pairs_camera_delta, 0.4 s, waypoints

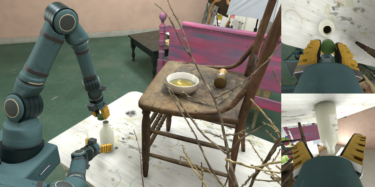R -209 257 1332, 31 -18 93, -94 -16 29, 87. L -197 105 1292, 13 77 62, 89 19 -42, 35. Camera 1557, -1 -87 -50

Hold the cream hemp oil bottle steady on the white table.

R: position x=+0 y=+4 z=+2 | L: position x=+1 y=+5 z=+2 rotation rx=+0.0 ry=+0.1 rz=+0.1 grip=-28
